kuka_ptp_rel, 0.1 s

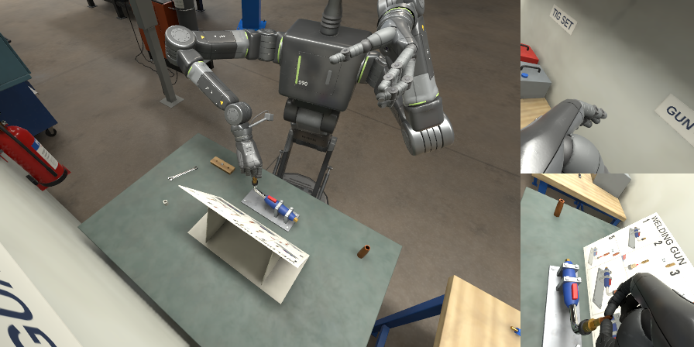R joints 105 42 -120 118 62 -37 46, 425 -81 182, 0 0 -100, 70 71 0, 0, tips 18 36 106, 19 54 108, 7 45 63, -10 43 56, -22 42 51. L joints 90 25 -30 115 29 -112 116, 490 151 659, 76 -57 -31, -61 -79 -4, 96, tips 15 12 123, 21 -106 124, 4 -106 125, -13 -107 122, -28 -104 102. Torso joints 377. Base. Camera 916 159 878, -57 -25 -79, -42 91 1

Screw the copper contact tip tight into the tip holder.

R: PTP_REL {A1 -1.36, A2 -1.40, A3 1.38, A4 1.32, A5 -3.87, A6 -7.02, A7 10.65}
L: PTP_REL {A1 -0.25, A2 0.09, A3 0.00, A4 0.23, A5 -0.04, A6 0.04, A7 0.08}
SET_torso({t1 1.5})
